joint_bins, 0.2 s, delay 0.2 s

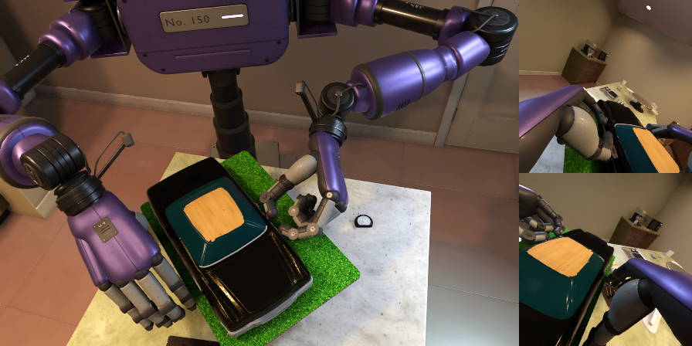R joints 92 31 -76 87 -99 66 -153, 868 -84 144, -10 14 -98, 84 54 -1, 168, tips 27 -19 216, 37 183 218, 7 183 219, -22 184 213, -49 181 180. L joints 93 59 -94 129 18 -52 155, 803 170 201, 46 -79 -39, -86 -51 2, 8, tips 29 -59 195, 30 -109 198, 11 -76 127, -17 -72 112, -37 -67 107. Torso joints 417. Camera 1324 197 971, -66 -6 -75, 2 100 -9

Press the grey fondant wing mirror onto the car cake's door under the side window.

128 128 128 128 128 128 128 255 128 128 128 128 128 128 128 128 128 128 128 128 128 128 128 129 128 128 128 129 128 127 10 128 128 128 128 130 128 128 128 128 128 128 128 128 127 127 128
